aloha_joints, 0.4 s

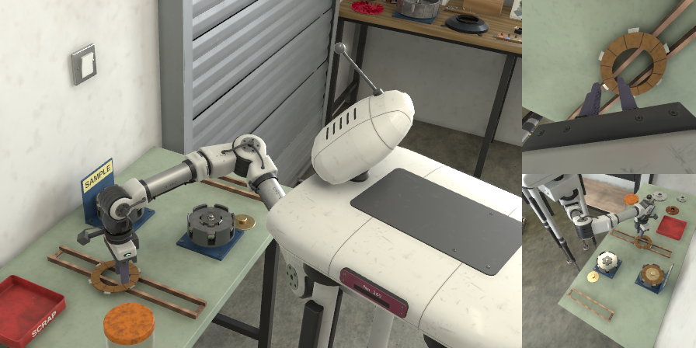R joints 27 110 -92 106 -71 84 7, 666 223 61, 0 0 -100, 94 -33 0, 30. Torso joints 595. Base. Camera -379 978 1202, 53 -65 -55, -75 -66 6
[0.463, 1.916, -1.598, 1.848, -1.241, 1.459, 0.124, 0.27, 0.595, 0.000, 0.000, 0.000]

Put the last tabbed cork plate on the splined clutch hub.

[0.421, 1.890, -1.662, 1.840, -1.280, 1.409, 0.260, 0.27, 0.595, 0.000, 0.000, 0.000]
